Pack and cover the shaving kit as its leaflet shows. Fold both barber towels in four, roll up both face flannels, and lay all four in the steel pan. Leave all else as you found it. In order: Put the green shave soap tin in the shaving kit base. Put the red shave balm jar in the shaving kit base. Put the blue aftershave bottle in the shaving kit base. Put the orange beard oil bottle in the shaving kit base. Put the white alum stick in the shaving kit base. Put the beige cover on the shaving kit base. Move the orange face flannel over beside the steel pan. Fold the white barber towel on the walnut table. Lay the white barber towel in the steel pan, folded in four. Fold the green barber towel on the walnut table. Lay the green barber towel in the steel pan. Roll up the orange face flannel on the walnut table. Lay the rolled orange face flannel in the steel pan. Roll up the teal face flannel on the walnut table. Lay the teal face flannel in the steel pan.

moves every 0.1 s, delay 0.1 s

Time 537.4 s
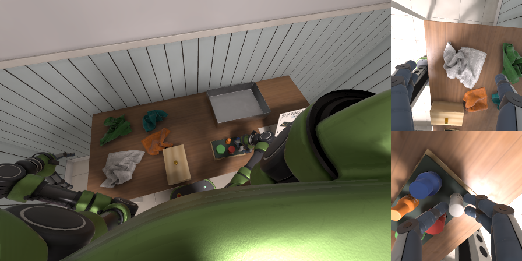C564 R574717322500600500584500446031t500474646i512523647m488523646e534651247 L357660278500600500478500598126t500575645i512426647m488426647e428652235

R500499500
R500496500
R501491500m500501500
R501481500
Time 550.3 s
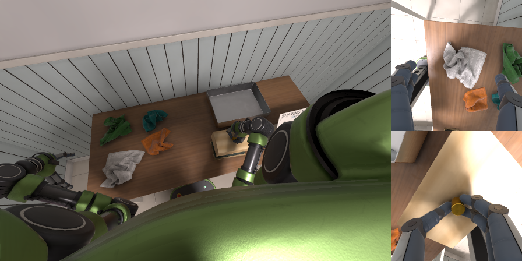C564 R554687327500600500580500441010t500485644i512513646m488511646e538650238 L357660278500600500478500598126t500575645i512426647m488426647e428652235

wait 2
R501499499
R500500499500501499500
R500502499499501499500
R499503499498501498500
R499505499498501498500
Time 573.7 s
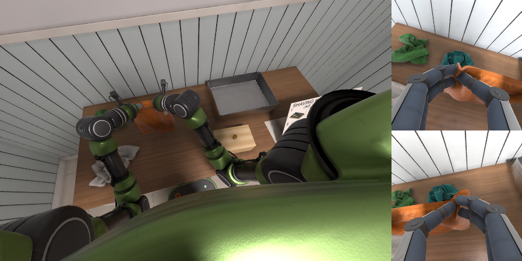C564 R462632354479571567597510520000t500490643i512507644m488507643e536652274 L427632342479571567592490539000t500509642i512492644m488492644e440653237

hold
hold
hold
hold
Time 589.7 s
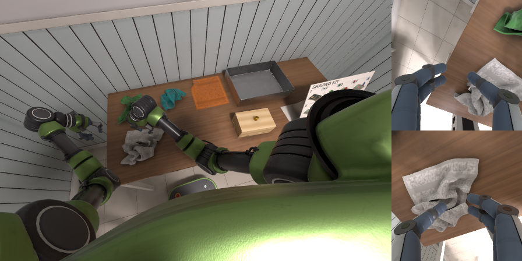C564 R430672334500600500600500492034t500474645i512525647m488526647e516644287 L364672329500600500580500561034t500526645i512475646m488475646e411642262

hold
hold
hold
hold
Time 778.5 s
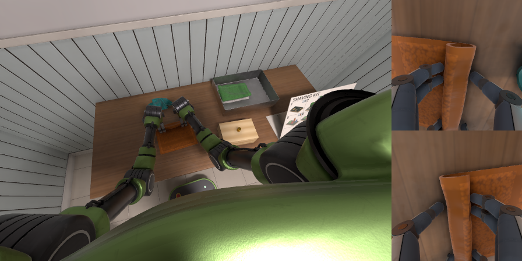C565 R477712368506598482530481406043t500470645i512530646m488530646e528646291 L442712357506598482470519594043t500530645i512471646m488470646e443646264

hold
hold
hold
hold
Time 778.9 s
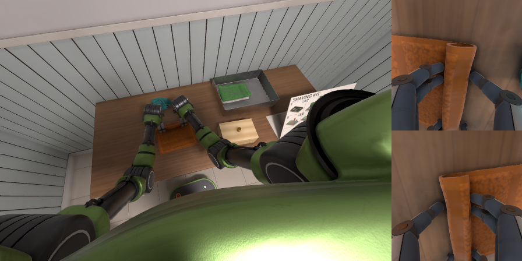C564 R477712368506598480529479407043t500469646i512530646m488530646e527646292 L442712357506598480470521593043t500530645i512471646m488470646e443646265

hold
L500500500
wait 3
R500500499499500499500t500502500i500499500m500499500 L500500500499500499500t500497500i500502500m500502500
R500500500497500499500t500508498i500494499m500494499 L500500500497500499500t500489497i500509498m500509498
R500500500495500498500t500515496i500489498m500489498 L500500500495500498500t500481494i500515496m500515496
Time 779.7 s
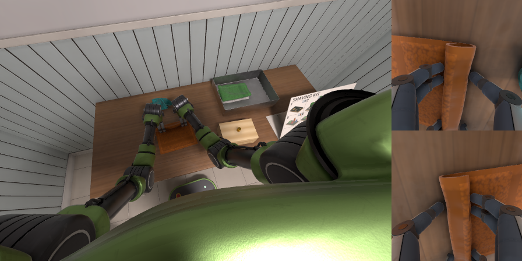C564 R477712368506598480529479407042t500470645i512529646m488529646e527646292 L442712358506598480470521593041t500529645i512471646m488471646e443646266

R500499500494500498500t500516495i500488497m500488497 L500499500494500498500t500480493i500517496m500517496
R500498500494500498500t500517494i500486496m500486496 L500499500494500498500t500484495i500514497m500514497
R500499500494500498500t500514495i500487497m500487497 L500499500494500498500t500490497i500510498m500510498
R500498500494500498500t500511497i500489498m500489498 L500499500494500498500t500493499i500508499m500508499
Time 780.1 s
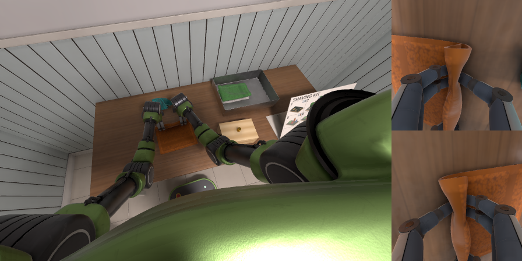C564 R477712368509596473529471409005t500491639i512514643m488514642e525644296 L442712358509596473471528591001t500507639i512489642m488489642e442644270

R500499500494500498500t500507499i500492499m500492499 L500499499494500498500m500507499
R500499500494500498500t500507499i500492499m500493499 L500498500494500498500t500494499i500507499
R500499500494500498500t500506499i500494499 L500499499494500498500t500497500i500504499m500504499
Rt500502501i500496500m500496500 Lt500500501i500502500m500502500
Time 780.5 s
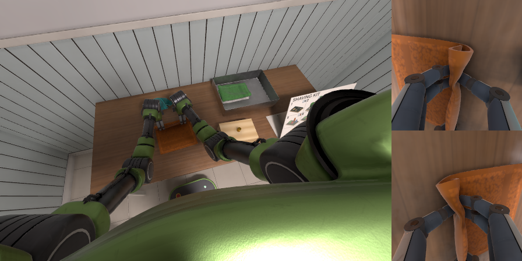C564 R477712369511594467528466410000t500493640i512510644m488511643e523642299 L442712358511594467471534589000t500507640i512490644m488490644e442642273

Rt500500501i500498500m500498500 Lt500502503i500500501m500500501
Rt500498502i500499501m500499501 Lt500503503i500499501m500499501
Rt500497502i500500501m500500501 Lt500504503i500499501
Rt500497502i500501500 L501499499m500499501
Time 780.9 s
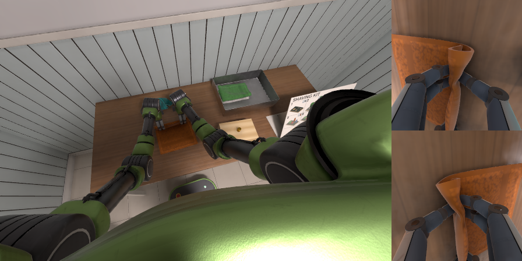C564 R477712368511593465528463411002t500492643i512511645m488511645e522641301 L442712357511593465472537588004t500510643i512489645m488489645e442641275

Ri500501500m500501500 Li500499501
Rt500498501m500501500 Lt500502501i500499501m500499501
Rt500498501
R500499499501500501500t500498501i500501501m500501501 L500499499501500500500
R501498497507500502500t500498501 L501498497507500502500
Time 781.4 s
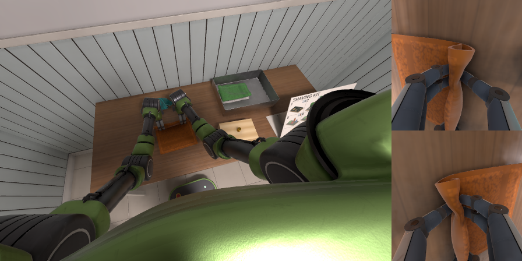C565 R476712368511593465528463411006t500488644i512512646m488512646e522641301 L442712358511593465472537589008t500513645i512488646m488488646e442641275

R502498494513500504500 L501498494513500504500
R503497491519500506500 L502497492518500506500m500499500
R503496490521500507500 L503496490521500507500
R503495491522500507500 L503496490522500508500i500499500
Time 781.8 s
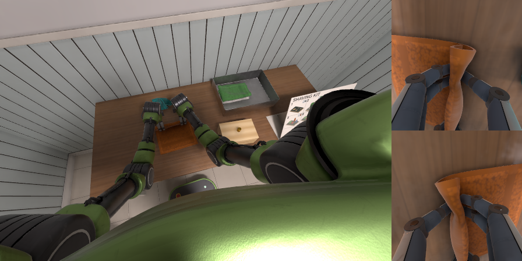C565 R477711367506598480529479407008t500487645i512513646m488513647e528647290 L442711356507598480470521593009t500513645i512488646m488487646e443646264

R503496491522500507500 L503496491523500508500
R503497491523500507500 L503497491523500507500
R503498491523500507500 L503497491523500507500
R503498490523500508500 L503498490522500507500
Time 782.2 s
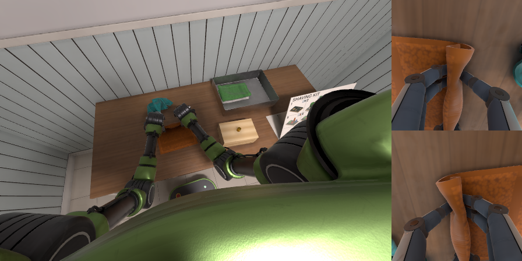C564 R478710366499600505530505405008t500487645i512513646m488513647e536651277 L443710355498600505469495595009t500513645i512487646m488487646e443651249

R503498490522500508500 L504498490522500507500
R504498490522500507500 L503498490522500507500
R503499490522500507500 L503498490523501507500
R503500490522500507500 L503500490522501507500
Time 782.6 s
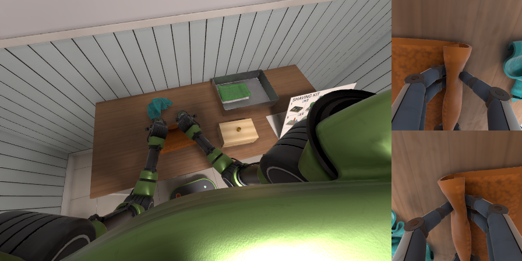C564 R478710364492596525528527408008t500487645i512513646m488513647e542653269 L443710353492596525470474592009t500513645i512487646m488487646e443653239

R503501489522499507500 L504501490522501507500
R503501489521499507500 L504502490521500507500
R503502489521499507500 L504503489521500507500
R503503489520499506500 L504503490521500507500t500501500
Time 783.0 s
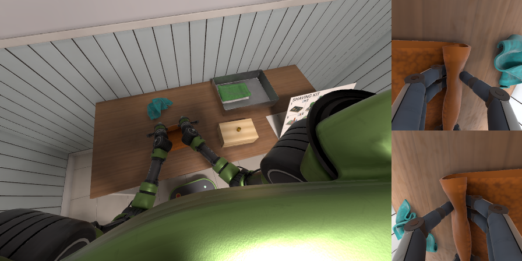C564 R479710362485586549525552418008t500487645i512513646m488513647e551653259 L444710350484586549473448581009t500513645i512487646m488487646e441653226

R502503490520499506500 L504502491520501506500
R500501493515499505500 L504501493515501504500
R499500495
L502499498504501501500
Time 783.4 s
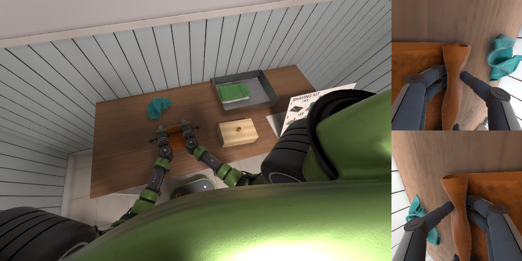C564 R479711360480575563523566428008t500487645i512513646m488513647e554653257 L444711349480575563477434571010t500514645i512487646m488487646e440653222

hold
hold
hold
R501499499499500500500 L500499499499500500500
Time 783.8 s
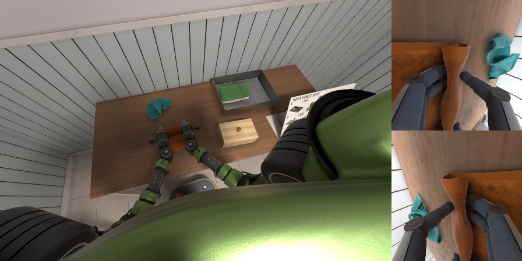C564 R479711359480574564522567429008t500487645i512513646m488513647e555653256 L445711348480574564478433571010t500514645i512487646m488487646e440653221

R501499499497500499500t500498500i500501500m500501500 L500499499498500499500t500501500i500499500m500499500
R501498498493500498500t500493500i500506500m500506500 L500499498493500498500t500506501i500494501m500494501
R501498497489500496500t500495500i500504500m500504500 L500498497489500496500i500495501m500495501
R501497497486500495500t500490500i500510500m500510500 L501498496486500495500t500509500i500490500m500490500
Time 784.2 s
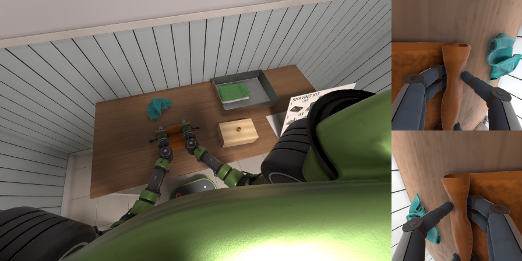C564 R480711359481577561523564426014t500484645i512515646m488515646e555653256 L445711348481577561477436573015t500517645i512485647m488485646e440653221

R501498496484500495500t500496500i500505500m500505500 L502498496484500495500t500503500i500494500m500494500
R501497496484500495500t500493500i500508500m500508500 L502498496483500495500t500506500i500489500m500490500
R501498495483500495500m500506500 L502498496483500495500m500491501
R501498495483499495500t500495500i500506500m500507500 L502498495483500495500t500505500i500490500m500490500
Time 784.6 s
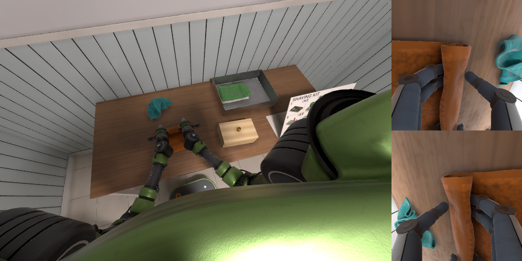C564 R480710358486587547526549417028t500476645i512522646m488522646e553653257 L445710347485587547473451583029t500523646i512478646m488478646e441653223

R500498494484499495500t500496500i500505500 L502498495484501495500t500504500i500490500m500491500
R501497493487499496500 L503498494487501496500m500492500
R501497492t500497500i500503500m500503500 L503497493492501497500t500503500i500493500m500493501
R502497491495500498500m500502500 L504497492495500498500
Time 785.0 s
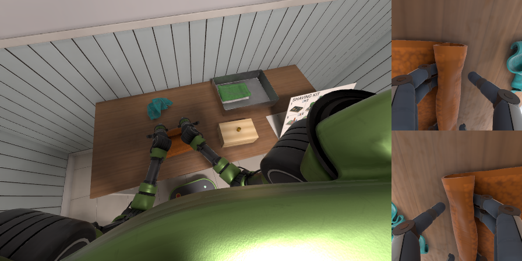C564 R481710356490594532528533410039t500471645i512528646m488528646e550653260 L446710345490594532472467590044t500528646i512468646m488468646e442653227

R503497491497500499500t500497500i500502500m500502500 L503497491t500503500i500498501
R503497491 L503497491498500499500i500503501m500502500
R503497492498500499500 L503497492498500499500m500504500
R502498494 L502498494i500504500
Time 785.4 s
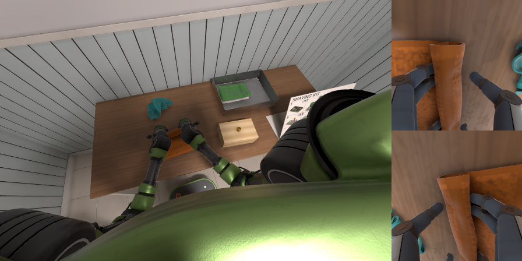C564 R481709354491595529529531409043t500469645i512529646m488529646e551653259 L446709343491595529471469591047t500531646i512467647m488466647e441653226

hold
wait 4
R500499499
L500498498
hold
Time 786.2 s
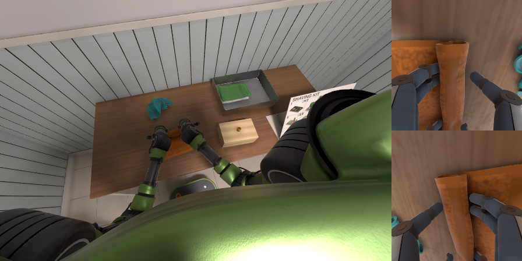C564 R482709353491596528529529409044t500469645i512529646m488529646e551653259 L447709342491596528471471591045t500531646i512469647m488469647e441653225

hold
hold
L501500499
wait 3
R501500500499499500500t500498500i500503500m500503500 L499499498499499500500t500503500i500498500m500498500
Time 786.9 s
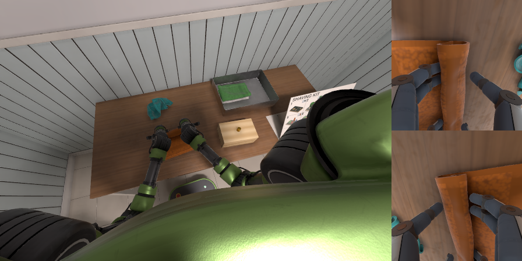C564 R481709353491596528529529409044t500469645i512529646m488529646e551653259 L447709341491596528471471591045t500531646i512469647m488469647e441653225

R501500500498498500500t500496500i500505500m500505500 L499500497498498499500t500504500i500496500m500496500
R502500501497498499500t500495500i500506500m500505500 L498500497497498499500t500505500i500495500m500495500
R502500501496497499500m500504500 L498500496496497499500i500497500m500497500
R502500502496497499500t500495500i500505500m500505500 L497500496496497499500t500505500i500495500m500495500
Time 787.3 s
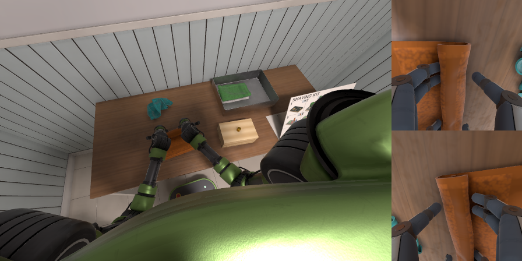C564 R482709353492596525531527409053t500464645i512535646m488534646e550653260 L446709341492596525469473591053t500535646i512466647m488466647e441653226

R502500502496497499500 L498500496496497499500
R502499502496497499500t500495500i500505500m500506500 L498500496496497499500t500505500i500494500m500494500
R502500502496497498500 L498500496496497498500i500496500m500496500
R501501502493498497500 L498501498493498497500
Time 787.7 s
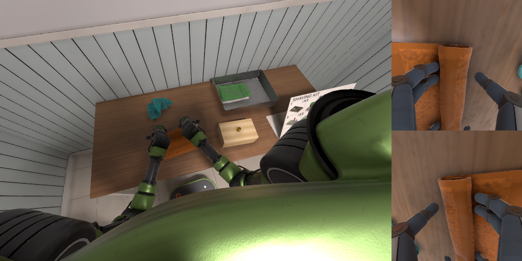C564 R483709354492598521534522409063t500460645i512539646m488539646e549653261 L446709340492598521466478591063t500540646i512460647m488460647e442653227

R500503502489499496500m500501500 L498503501489499496500
R499504503486500495500 L498504503486500495500t500501500
R498505504485500494500 L498505504485500494500
R498505504484500494500 L498505504484500494500
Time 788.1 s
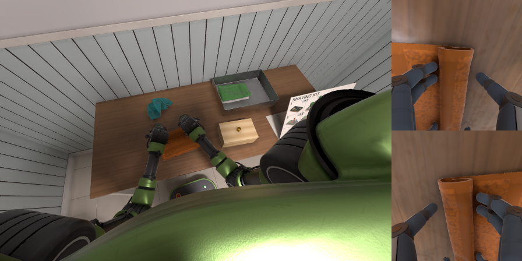C564 R482711354496599510536511407064t500459645i512540646m488540646e546653265 L445710340496599510464489593065t500541646i512460647m488460647e442653231

R498505503485500494500 L499505503485500494500
R499503502489500496500 L499503502489500496500
hold
hold
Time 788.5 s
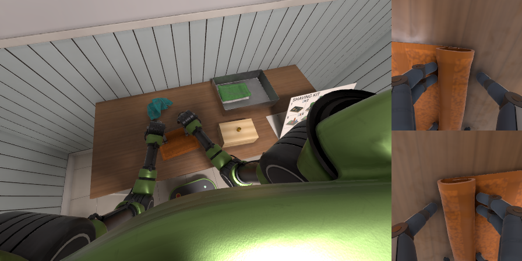C564 R482712355502600495536495407064t500459645i512540646m488540646e540653272 L445712340502600495464505593065t500542646i512460647m488460647e443653240

R500499499499500499500 L500499499499500499500
R500499499
hold
hold
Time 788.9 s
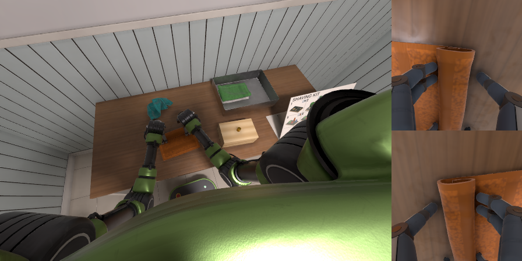C564 R482712355503600494536493407064t500459645i512540646m488540646e539652273 L445712341503600494464507593065t500542646i512460647m488460647e443653241

R500498499496500498500 L500498499496500498500
R500496499491500497500 L501497499491500497500
R500495499487499495500 L501495499487500495500
R500495499486499495500 L500495499486500495500
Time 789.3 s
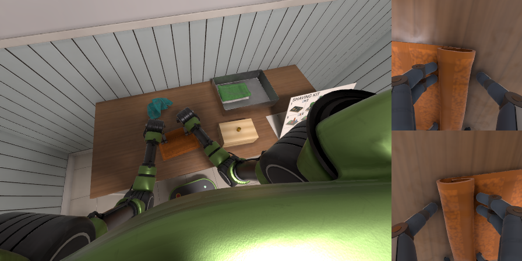C564 R482712355505599487536486408064t500459645i512540646m488540646e537652277 L445712340505599487464514592065t500542646i512460647m488460647e443652245

R500495500485500494500 L500495499485500494500
R501495500486500494500t500501500i500499500m500499500 L500495499486500494500
R500496501489500496500 L500496500489500496500t500499500i500501500m500501500
R499498502493500497500 L499498501493500497500
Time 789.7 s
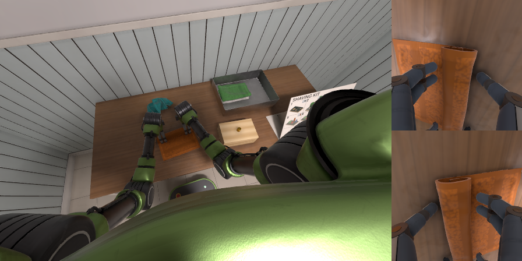C564 R482711354511596473535471411064t500459645i512540646m488540646e533650282 L445710340511596474465529589066t500542646i512460647m488460647e443651251

R498499503t500501500 L499500503
R498500504498500499500i500499500m500499500 L498500504498500499500t500499500
Rt500501500 L499501503t500499500i500501500m500501500
R500501501500500500500i500499500m500499500 L499501501t500499500
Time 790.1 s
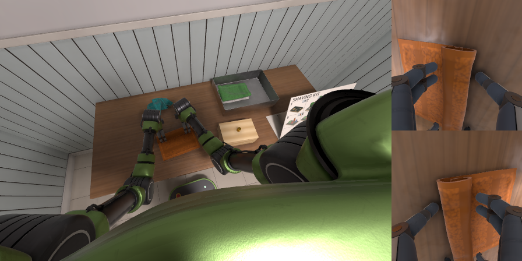C564 R482710356512594469534467412062t500461645i512539646m488540646e531649286 L445710341512594469466533588063t500540645i512460647m488460647e443649256

R500501499501500501500i500499500m500499500 L500502499501500501500i500502500m500502500
R501502498i500498500m500498500
R501502497502500501500 L501502497502500501500t500500501i500502500m500502500
Rt500500501 L501502497t500500501
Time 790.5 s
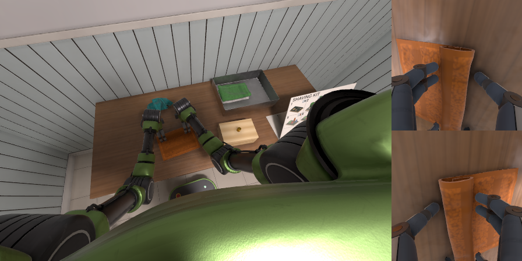C564 R482710356512595470534468412059t500462645i512538646m488538646e531649286 L444710341512595470466532588060t500538645i512462647m488462647e443649256

R501502497502500500500 L501503497t500499500
R501503497t500501500 L501503497501499501500i500501500m500501500
R501503497501500500500t500501500i500499500m500499500 L501504496i500501500m500501500
R502504496501500501500 L501504496501500501500
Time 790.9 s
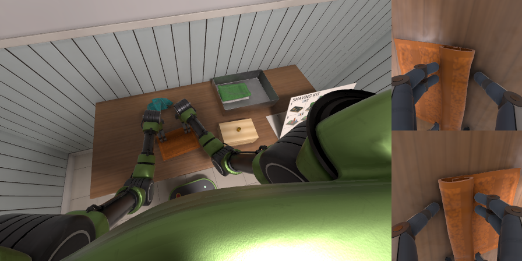C564 R482711356511595472535470411058t500462645i512537646m488538646e532649285 L445711341511595472465530589058t500537645i512463647m488463647e443650254

L501504496501500500500i500502500m500501500
R502504496501500500500 L501504496501500500500m500501500
R502504495501500500500i500499500 L501504495501500500500
L502504495t500499501m500501500
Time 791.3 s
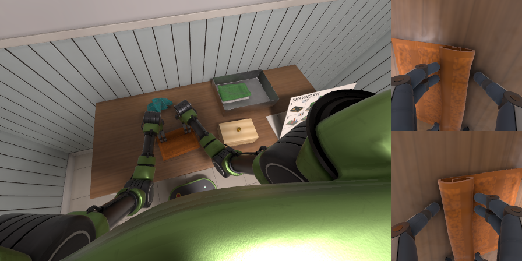C564 R482711356510596474535473410058t500462645i512537646m488537646e532650284 L445711341510596474465528589057t500537645i512464647m488463647e443650253

hold
L501504496499500500500
R501504497 Lt500498500
Lm500501500
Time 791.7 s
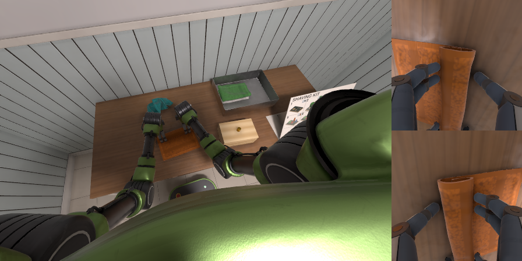C564 R482711356509597476535474410057t500462645i512536646m488537646e533650283 L445711341510597476465526590057t500538645i512464647m488464647e443651252

Rm500499500
hold
hold
Lm500501499
Rt500501500
Li500501500
Rt500501501
Rt500501501
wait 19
R501500499497500499500m500499500 L500500499497500499500
R500498500495500498500t500503500i500497500m500497500 L500497501495500498500t500500501
R500498501 Lt500497500i500503499m500502500
Rt500507499i500495499m500495499 L500498500t500494500i500506499m500505500
